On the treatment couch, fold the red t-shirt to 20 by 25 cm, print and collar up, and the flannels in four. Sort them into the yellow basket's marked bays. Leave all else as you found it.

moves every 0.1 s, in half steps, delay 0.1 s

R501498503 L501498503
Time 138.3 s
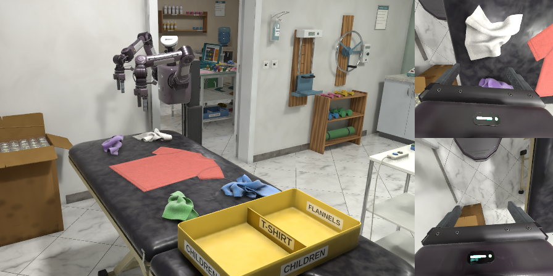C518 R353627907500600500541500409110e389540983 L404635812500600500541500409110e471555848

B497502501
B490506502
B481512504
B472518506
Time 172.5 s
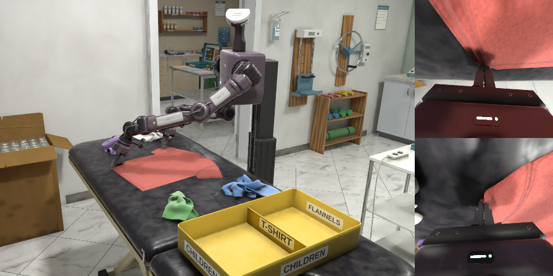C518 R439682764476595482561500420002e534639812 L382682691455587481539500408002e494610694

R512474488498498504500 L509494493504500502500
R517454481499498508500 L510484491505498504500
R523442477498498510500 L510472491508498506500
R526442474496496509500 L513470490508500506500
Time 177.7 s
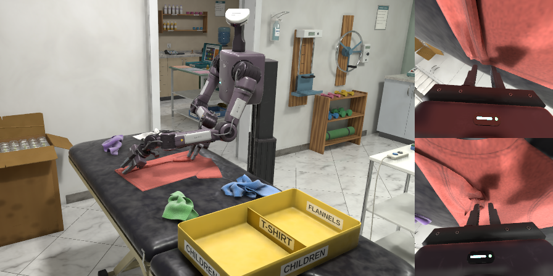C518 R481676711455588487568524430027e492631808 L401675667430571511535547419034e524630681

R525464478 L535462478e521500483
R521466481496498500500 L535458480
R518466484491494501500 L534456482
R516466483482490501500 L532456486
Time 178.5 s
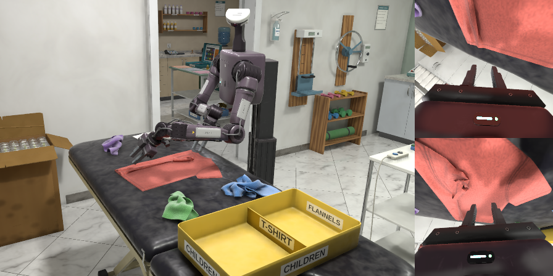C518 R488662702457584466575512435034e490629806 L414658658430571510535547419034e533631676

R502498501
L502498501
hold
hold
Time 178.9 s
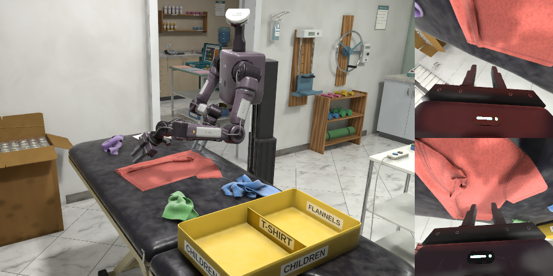C518 R488661702458583463576510436034e491630808 L415658658430571511535547419034e533631676

R503498503 B498507498
B493519495
B489532491
B486541489
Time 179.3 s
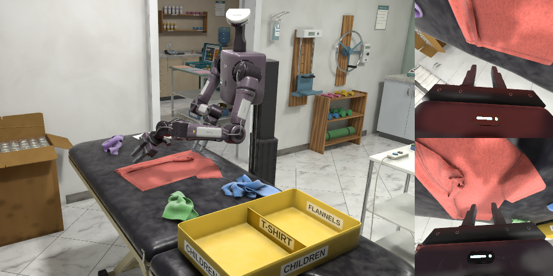C518 R490661699458583463575509435034e493630806 L416657656430571511534546418034e534631673

B484547488
B483548488
B484545488
B487538490
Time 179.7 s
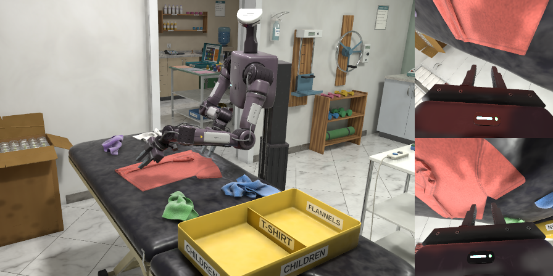C518 R500661681456583465573510432034e505630790 L424658641431571514531547418034e542631656

B491527492
B495514496
hold
hold
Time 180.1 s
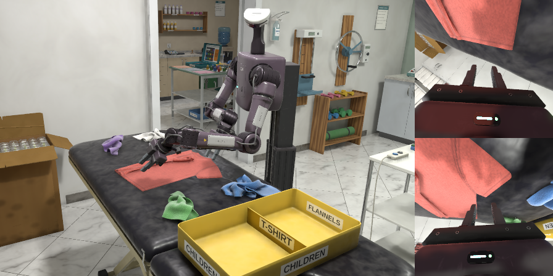C518 R504661673456583466571510431034e513630781 L428658634431571515530547417034e546631645

hold
hold
hold
hold
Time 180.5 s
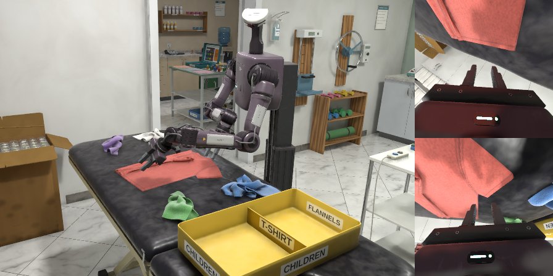C518 R503661675456583466571510431034e513630780 L427657636431571515530547417034e546631645

hold
hold
hold
hold
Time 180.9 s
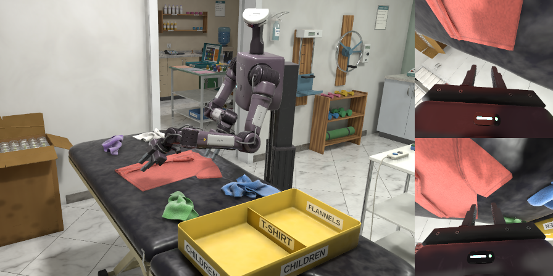C518 R504661674456583466571510431034e513630780 L427658635431571515530547417034e546631645

R507502499500496500500 L502504501493498495500
R514508497499490497497 L503512499488494488497
R520512500498484495500 L504518502481490483500
R522514499498480495500 L503520503477488482500
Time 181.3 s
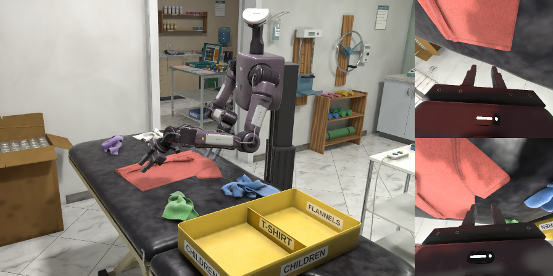C518 R505663673459583463575508434034e515631781 L427660635435575509535540415034e546630645

R523516497499480493500 L504522502475488478500
R524516495497480492496 L504524500475488478500
R526516496496480494500 L504524500475488478500
R525516498498480495500 L506522501476488479497
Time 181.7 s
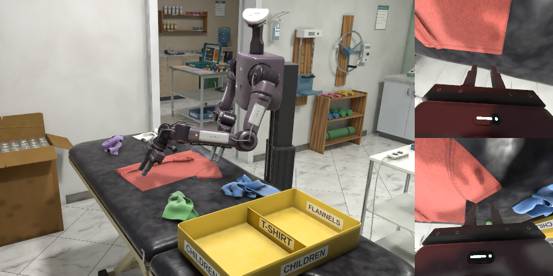C518 R510666672470585456585503447027e526636785 L428665635448585488547517414031e543629643

R518512499500484496500 L504514502481492483500
R513506499499490497500 L504510502488494488500
R509502499 L504502502493496495500
R504500502498498499500
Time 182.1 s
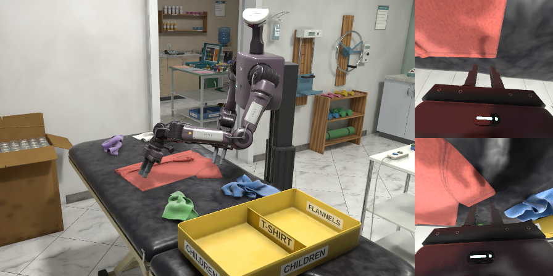C518 R514669672477585453590500456027e535638786 L428669634460588475554500416028e538626642

L501496503
R503498503500500500500
hold
R501500498 L501500503
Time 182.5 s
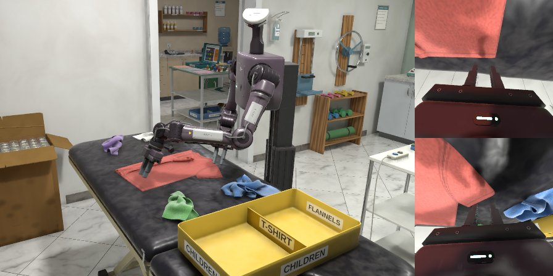C518 R514669672477585453590500456027e536638786 L428669634459588474554500416028e538626641

R499512482508500497500 L499510491
R500524470514500493500 L498522480
R502530470513500495500 L498532480
R502532481508500497500 L499534487
